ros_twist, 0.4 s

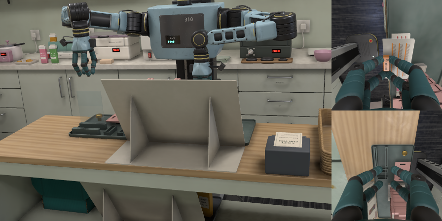R 492 -276 234, 0 0 -100, -100 -1 0, 16, tips 19 -16 131, 19 16 131, -19 16 131, -19 -17 131. L 326 131 101, 5 1 -100, 100 -6 5, 6, tips 19 10 130, 19 -12 131, -19 -6 130, -19 4 130. Base. Camera 1896 513 555, -90 -31 -30, -30 95 -7

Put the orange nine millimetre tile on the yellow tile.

right_twist: {linear: {x: 0.000, y: -0.001, z: 0.000}, angular: {x: 0.00, y: 0.00, z: 0.00}}
right_gripper: {position: 0.016}
right_thumb: {thumb_x: 0.000, thumb_y: 0.000, thumb_z: 0.000}
right_index: {index_x: 0.000, index_y: 0.000, index_z: 0.000}
right_middle: {middle_x: 0.000, middle_y: 0.000, middle_z: 0.000}
right_ring: {ring_x: 0.000, ring_y: 0.000, ring_z: 0.000}
left_twist: {linear: {x: -0.059, y: -0.209, z: 0.060}, angular: {x: 0.01, y: -0.05, z: -0.03}}
left_gripper: {position: 0.000}
left_thumb: {thumb_x: 0.000, thumb_y: 0.000, thumb_z: 0.000}
left_index: {index_x: 0.000, index_y: 0.000, index_z: 0.000}
left_middle: {middle_x: 0.000, middle_y: 0.000, middle_z: 0.000}
left_ring: {ring_x: 0.000, ring_y: 0.000, ring_z: 0.000}
cmd_vel: {linear: {x: 0.000, y: 0.000}, angular: {z: 0.000}}
